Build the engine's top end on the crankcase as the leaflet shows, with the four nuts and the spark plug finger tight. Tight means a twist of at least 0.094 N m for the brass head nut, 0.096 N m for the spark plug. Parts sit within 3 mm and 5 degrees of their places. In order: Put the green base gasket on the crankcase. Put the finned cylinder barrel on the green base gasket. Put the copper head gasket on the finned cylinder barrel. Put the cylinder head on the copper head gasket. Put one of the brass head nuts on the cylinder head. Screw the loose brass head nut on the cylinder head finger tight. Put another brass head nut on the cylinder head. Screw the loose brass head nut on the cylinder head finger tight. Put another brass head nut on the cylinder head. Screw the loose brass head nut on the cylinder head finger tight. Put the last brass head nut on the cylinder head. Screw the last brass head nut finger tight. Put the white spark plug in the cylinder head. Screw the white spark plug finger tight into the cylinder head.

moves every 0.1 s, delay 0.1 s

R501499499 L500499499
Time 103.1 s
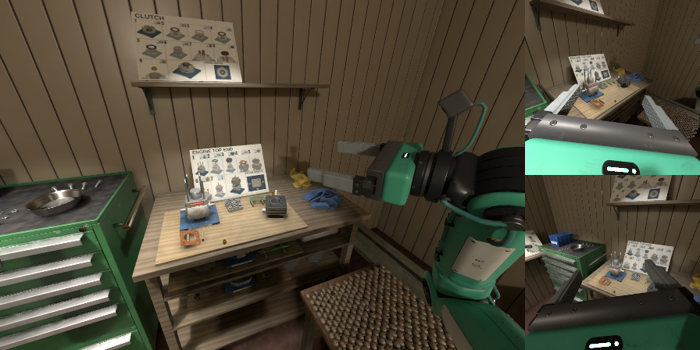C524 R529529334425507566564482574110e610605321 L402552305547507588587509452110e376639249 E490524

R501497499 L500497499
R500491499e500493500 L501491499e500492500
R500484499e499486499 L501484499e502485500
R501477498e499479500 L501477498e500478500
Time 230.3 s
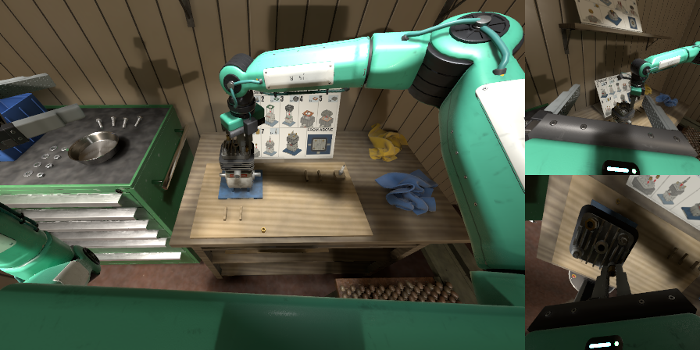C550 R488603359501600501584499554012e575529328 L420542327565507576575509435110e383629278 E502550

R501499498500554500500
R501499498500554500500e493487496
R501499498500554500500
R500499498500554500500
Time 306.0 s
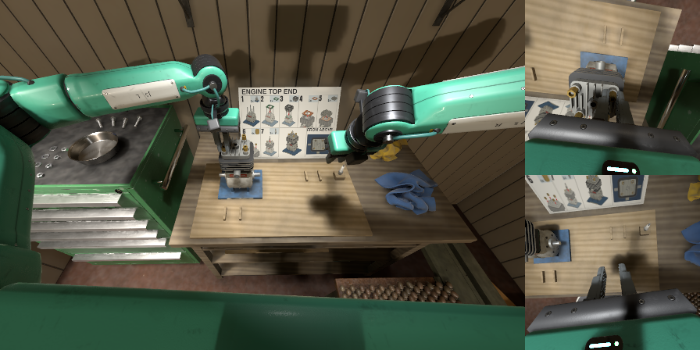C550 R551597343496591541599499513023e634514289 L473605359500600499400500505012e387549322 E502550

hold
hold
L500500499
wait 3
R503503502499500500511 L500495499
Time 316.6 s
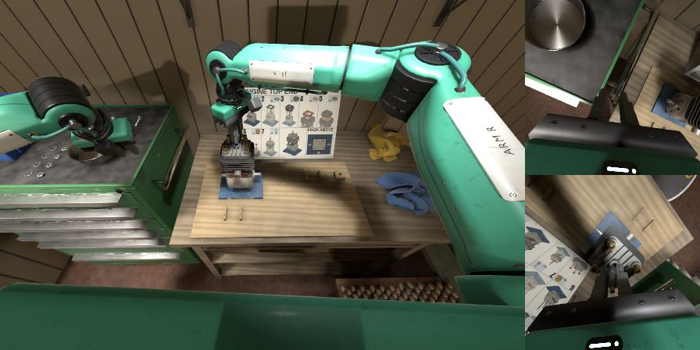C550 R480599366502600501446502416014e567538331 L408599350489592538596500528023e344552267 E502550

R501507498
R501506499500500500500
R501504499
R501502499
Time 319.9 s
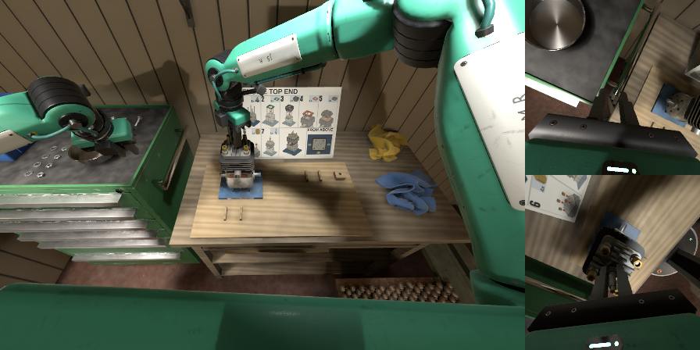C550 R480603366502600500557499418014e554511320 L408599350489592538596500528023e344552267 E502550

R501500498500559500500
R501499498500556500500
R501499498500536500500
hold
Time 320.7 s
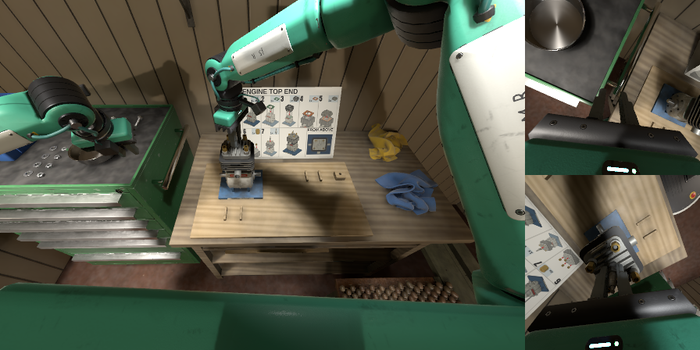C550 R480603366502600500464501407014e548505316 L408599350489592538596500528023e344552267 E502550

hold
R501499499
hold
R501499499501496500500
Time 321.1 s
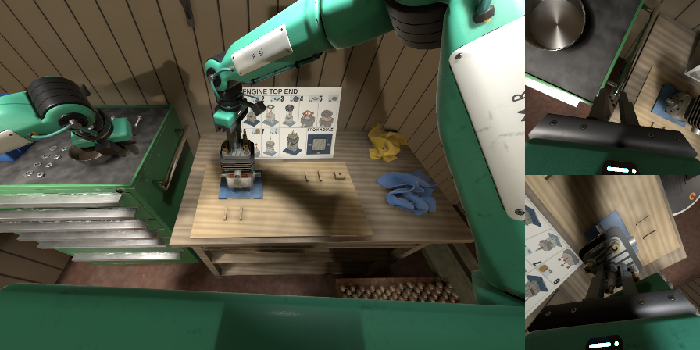C550 R480603366502600500465501406025e548505316 L408599350489592538596500528023e344552267 E502550

R501499499501476500500
R501498499500454500500
R502499499500443500500
R502499499500441500500
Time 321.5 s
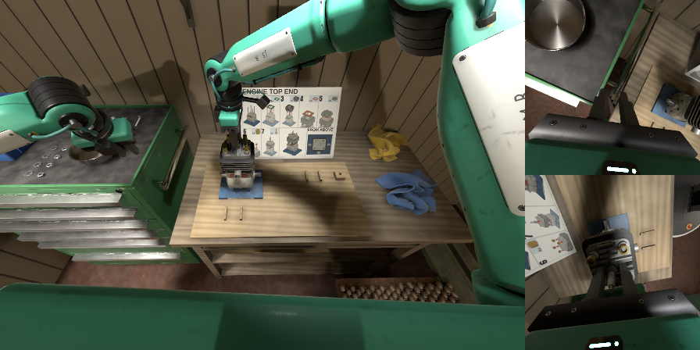C550 R480603366502600501509500400025e551508318 L408599350489592538596500528023e344552267 E502550

R501499499500440500500
R501499499500440500500
R501499498500441500500
R501499499500441500500
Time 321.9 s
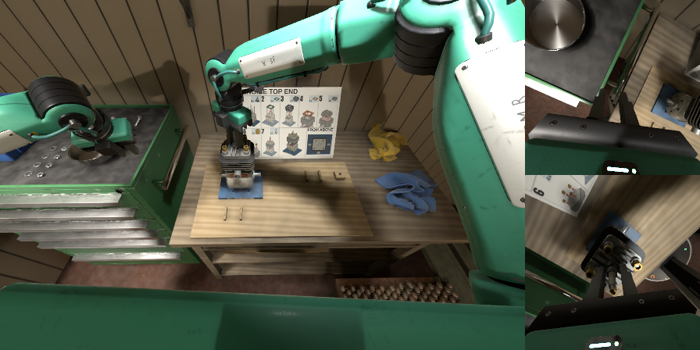C550 R480603366501600500582499443025e557515323 L408599350489592538596500528023e344552267 E502550

R501499499500440500500
R501499499500440500500
R501499498500440500500
R501499498500441500500e503513505
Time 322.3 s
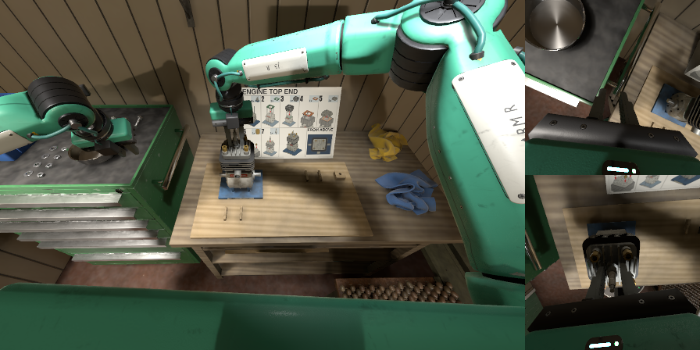C550 R480603365501600500596499526025e561522326 L408599350489592538596500528023e344552267 E502550

R501499499500441500500
R501499499500440500500
R501499499500440500500
R501499499500441500500
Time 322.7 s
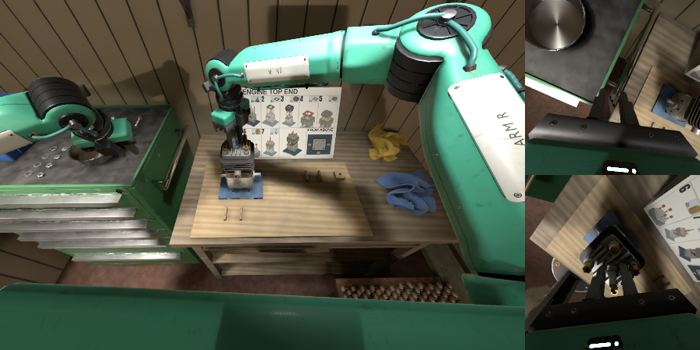C550 R480603366502600501542499591025e564527328 L408599350489592538596500528023e344552267 E502550

R501500499500441500500e501512503
R501500498500440500500
R501499498500440500500
R501498499500440500500
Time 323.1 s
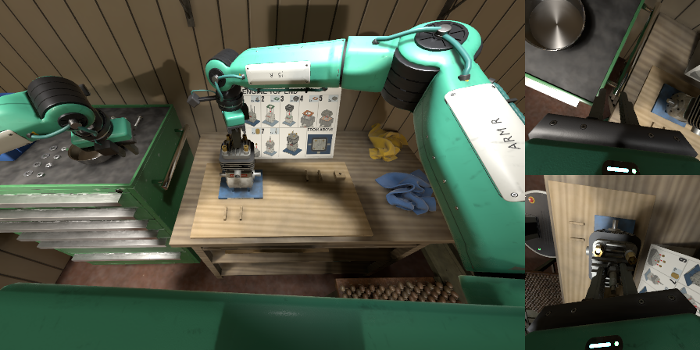C550 R480602365501600501457500590025e565532329 L408599350489592538596500528023e344552267 E502550

R501499499500441500500
R501500499500441500500e499508502
R501499499500440500500
R501499499500444500500
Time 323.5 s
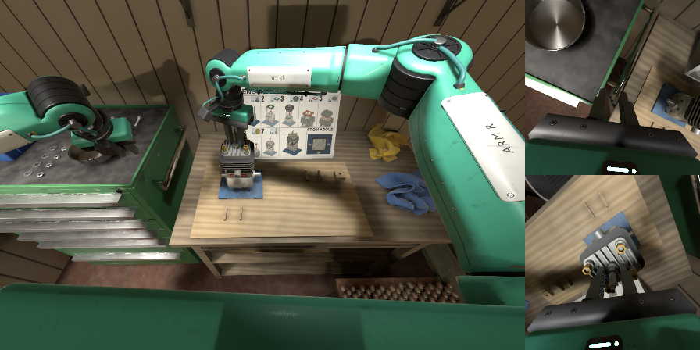C550 R479603365501600501403501526025e566536330 L408599350489592538596500528023e344552267 E502550

R501499499500465500500
R501499499500487500500
hold
hold
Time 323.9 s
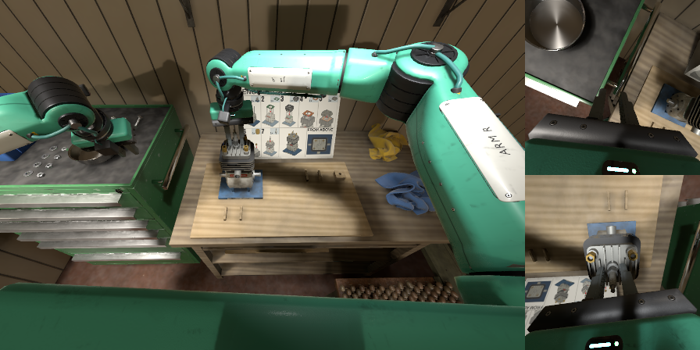C550 R479602366501600501401501483025e567538330 L408599350489592538596500528023e344552267 E502550

R501499498500500500474
hold
R501499499
hold
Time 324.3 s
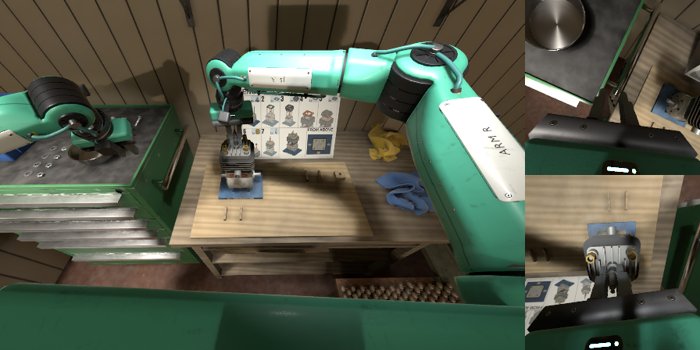C550 R479602365501600501401501483015e567538330 L408599350489592538596500528023e344552267 E502550

R501499499500504500500
R501499499500524500500
R501499499500546500500
R501499499500557500500e496491498
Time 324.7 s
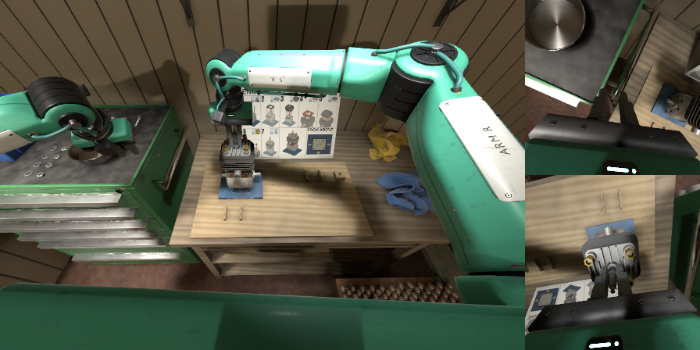C550 R479603365501600500400501507014e567538330 L407599350489592538596500528023e344552267 E502550

R501499499500559500500
R501499499500559500500
R502499499500559500500
R502499499500559500500
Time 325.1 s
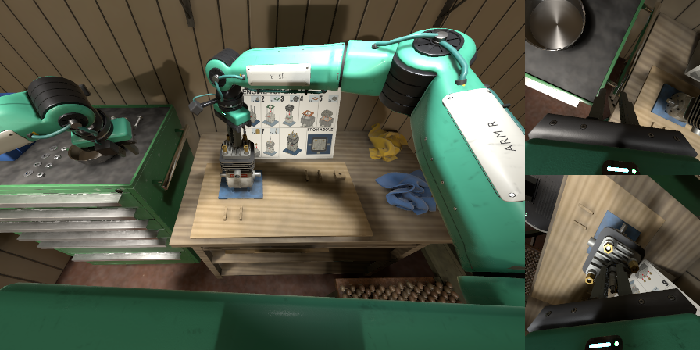C550 R479603365501600500440500580014e566534330 L408599350489592538596500528023e344552267 E502550

R502499499500559500500
R502499498500560500500e494488497
R502499498500560500500
R502499498500559500500
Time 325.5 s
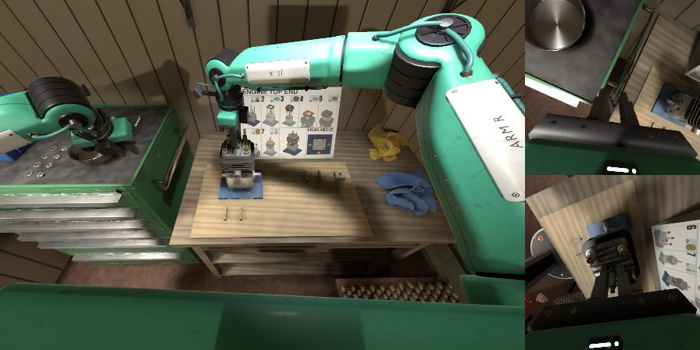C550 R479603366501600500523499597014e565530328 L408599350489592538596500528023e344552267 E502550

R502499498500559500500
R502499498500559500500
R502499497500559500500e491487495
R501499497500559500500
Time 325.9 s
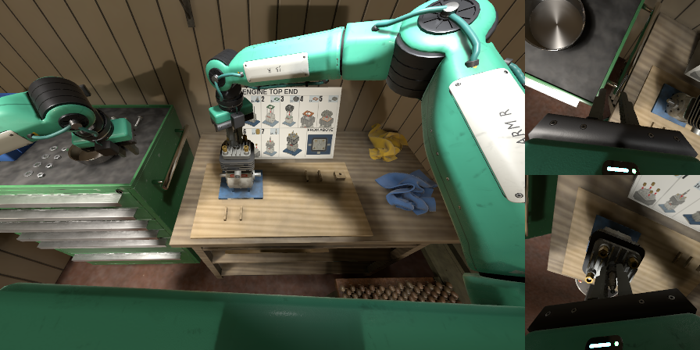C550 R480603366501600500589499546014e563525327 L408599350489592538596500528023e344552267 E502550

R501499497500559500500
R501499497500559500500
R501499497500559500500
R501499497500559500500
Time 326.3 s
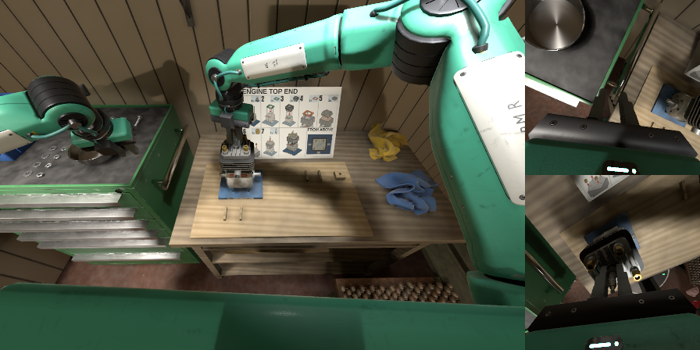C550 R480603366501600500593499462014e560519324 L408599350489592538596500528023e344552267 E502550

R501499497500559500500e486485492
R500499497500559500500
R500499497500559500500
R500499498500559500500
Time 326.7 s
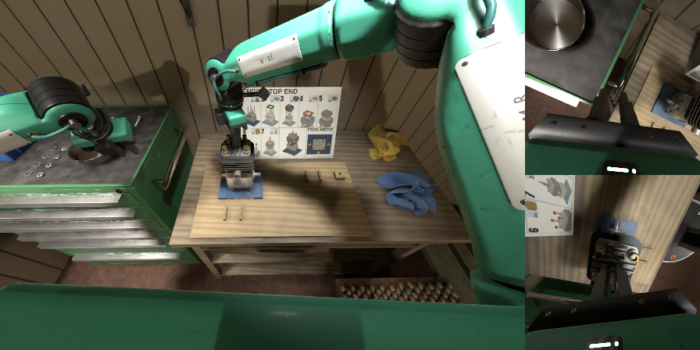C550 R480603366501600500531500405014e555512321 L407599350489592538596500528023e344552267 E502550

R500499498500555500500
R500499498500535500500
R500499498500514500500
hold
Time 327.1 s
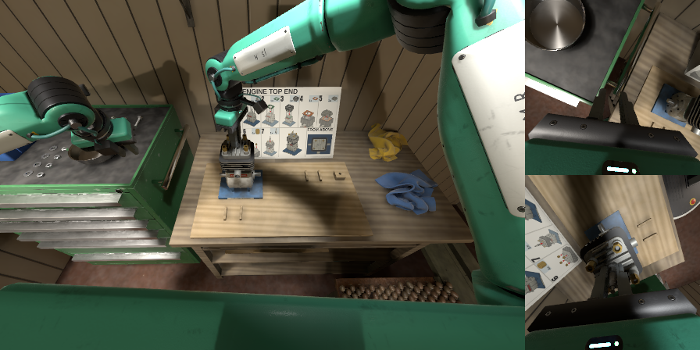C550 R480603366502600500469501405014e550507318 L407599350489592538596500528023e344552267 E502550

hold
R500499498500499500511
hold
hold
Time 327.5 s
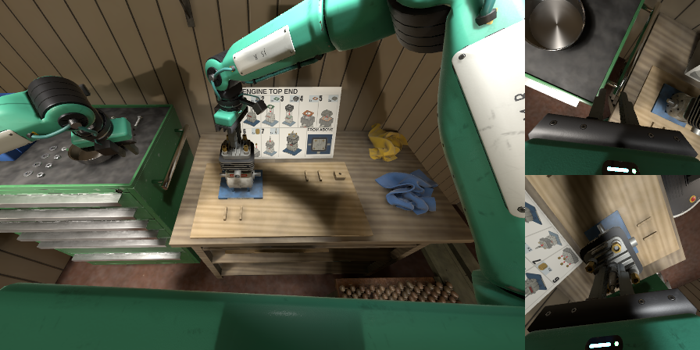C550 R480603365502600500468501405026e549507317 L407599350489592538596500528023e344552267 E502550

hold
R501499499500496500500
R501499499500476500500
R501499499500454500500
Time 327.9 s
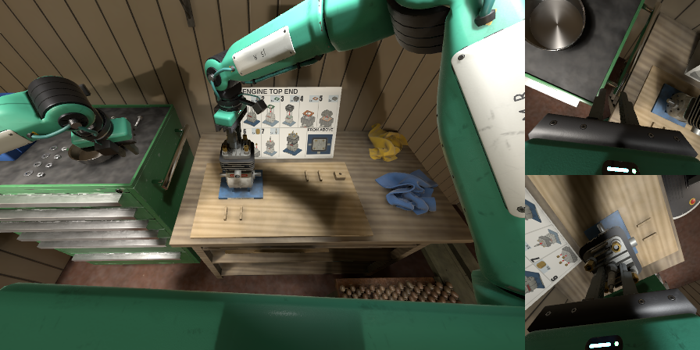C550 R480603365502600500474501404025e550507318 L408599350489592538596500528023e344552267 E502550

R502499499500442500500
R502499499500440500500
R502499499500441500500
R501499499500441500500
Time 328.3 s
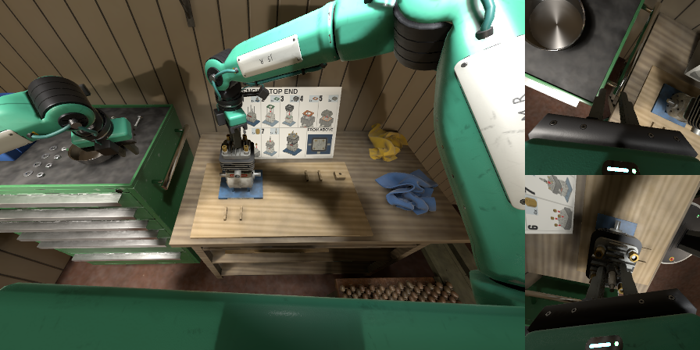C550 R480603365502600500553499415025e555513321 L408599350489592538596500528023e344552267 E502550

R501499499500440500500e508516508
R501499499500440501500
R501499499500441500500
R502499499501441500500
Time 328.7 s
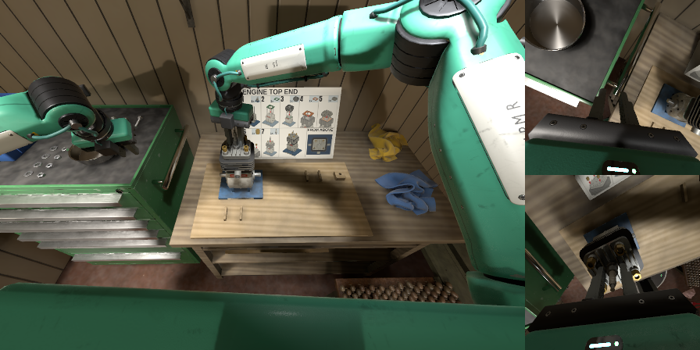C550 R480603366501600500599499487025e560519325 L408599350489592538596500528023e344552267 E502550

R501499499500440500500
R501500498500440500500e503514505
R501499499500441500500
R501499499500441500500
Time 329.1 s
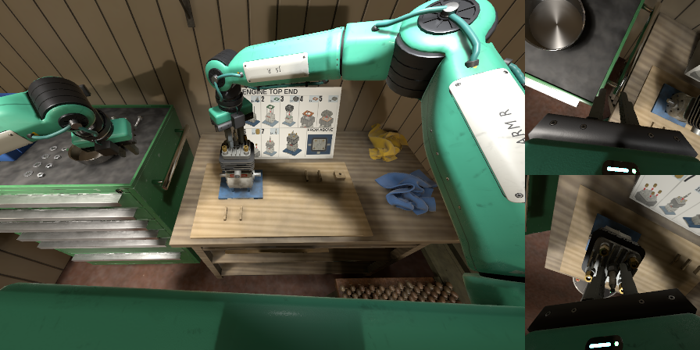C550 R480603365502600501574498567025e563525327 L408599350489592538596500528023e344552267 E502550

R501499499500440500500
R501500499500440500500
R501499499500440500500e501511503
R501499498500441500500
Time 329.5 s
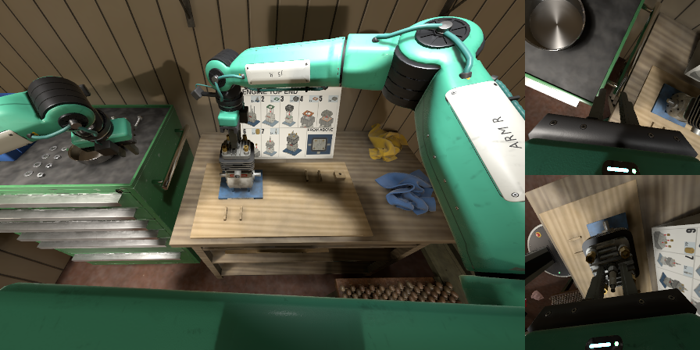C550 R480603365501600501496499600025e565531329 L408599350489592538596500528023e344552267 E502550

R501498498500441500500
R501500499500440500500
R501500499500440500500
R501499499500440500500e499509502
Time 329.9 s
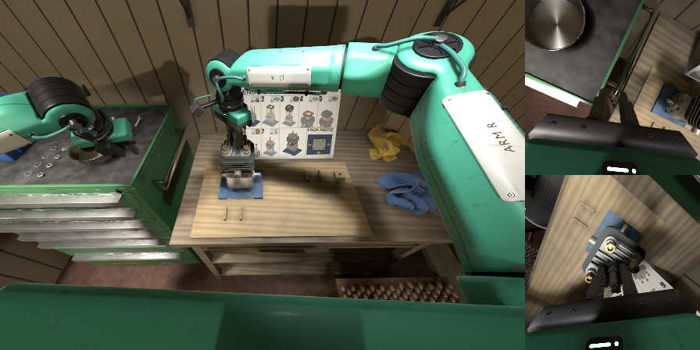C550 R479603365501600501421500561025e566535330 L408599350489592538596500528023e344552267 E502550

R501499499500441499500
R501499499500445499500
R501499498500464500500
hold
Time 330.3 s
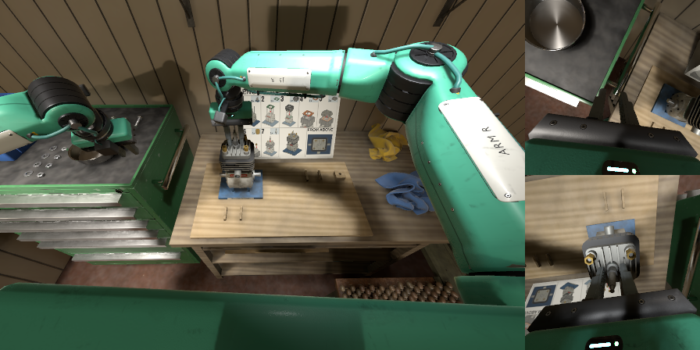C550 R479603365501600501401501485025e567538331 L408599350489592538596500528023e344552267 E502550

R501499499500498500500
hold
hold
R501499498500500500474
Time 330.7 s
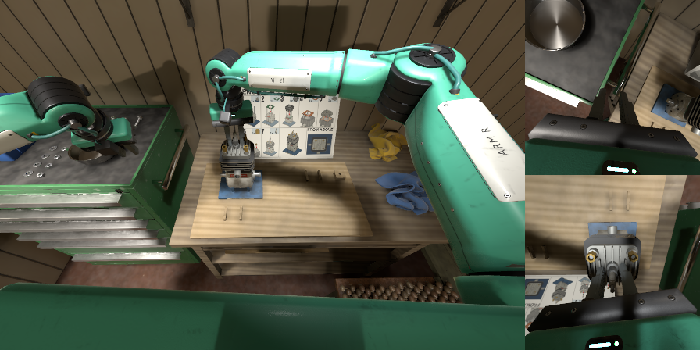C550 R479603365501600501402501480025e567539331 L408599350489592538596500528023e344552267 E502550

hold
hold
R501499499
R501499499500504500500
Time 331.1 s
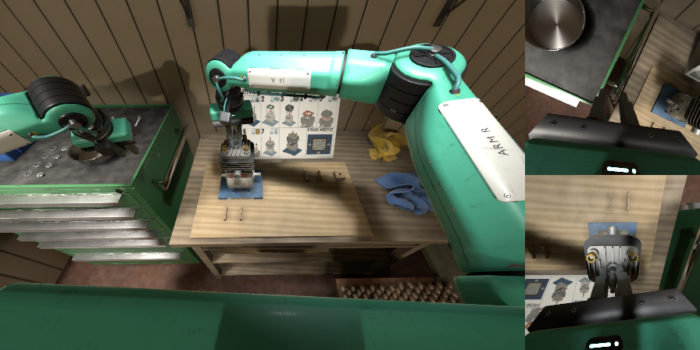C550 R479603365501600501402501479015e567539331 L408599350489592538596500528023e344552267 E502550

R501499499500525500500
R501499499500546500500
R501499499500557500500e496491498
R501499499501559500500
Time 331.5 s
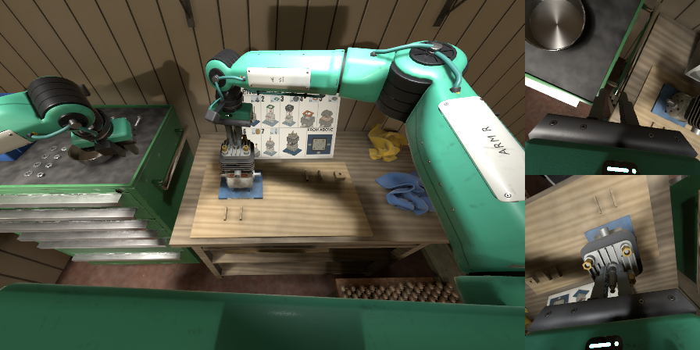C550 R479603365501600500403501524014e566538330 L408599350489592538596500528023e344552267 E502550

R501499499501560500500
R502499499500560501500
R502499499500559501500
R502499499501559500500e495489497
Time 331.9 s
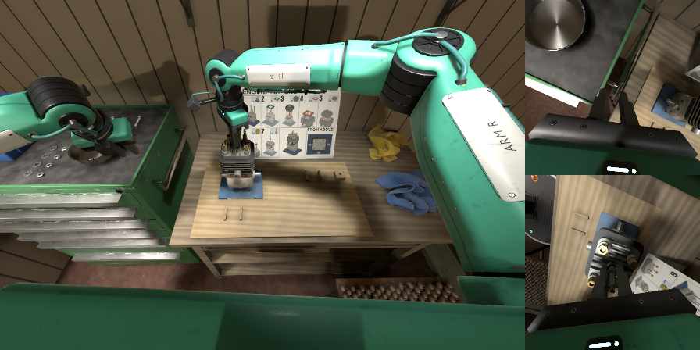C550 R479603365501600500456500590014e566534330 L408599350489592538596500528023e344552267 E502550

R502499498501560500500
R502499498500560500500
R502499498500559500500
R502499498500559500500
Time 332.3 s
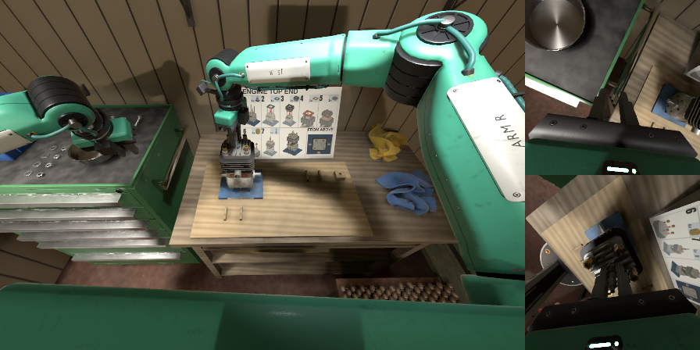C550 R480603366501600500540499592014e565529328 L408599350489592538596500528023e344552267 E502550

R502499498500559500500e492487496
R502499497500559500500
R501499497500560500500
R501499497500560500500
